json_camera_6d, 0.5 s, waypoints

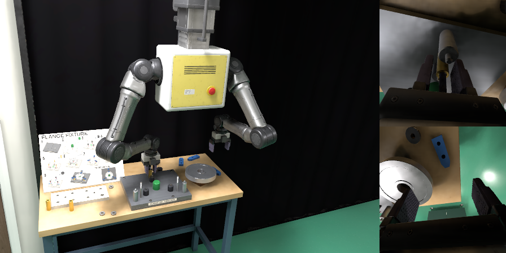R 175 128 1852, -7 93 36, 91 -9 40, 94. L -220 245 1744, -7 93 36, 91 -9 40, 33. Base. Camera 945, 7 -93 -37
{"right": {"position": [0.175, 0.128, 1.852], "rotation": [-0.399, -0.361, 0.843, 0.914, -0.088, 0.395], "gripper": 0.094}, "left": {"position": [-0.220, 0.245, 1.744], "rotation": [-0.400, -0.360, 0.843, 0.914, -0.088, 0.396], "gripper": 0.033}, "base": [0.000, 0.000, 0.000]}

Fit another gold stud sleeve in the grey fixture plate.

{"right": {"position": [0.176, 0.128, 1.851], "rotation": [-0.399, -0.361, 0.843, 0.914, -0.088, 0.395], "gripper": 0.094}, "left": {"position": [-0.220, 0.191, 1.722], "rotation": [-0.400, -0.360, 0.843, 0.914, -0.089, 0.396], "gripper": 0.033}, "base": [0.000, 0.000, 0.000]}
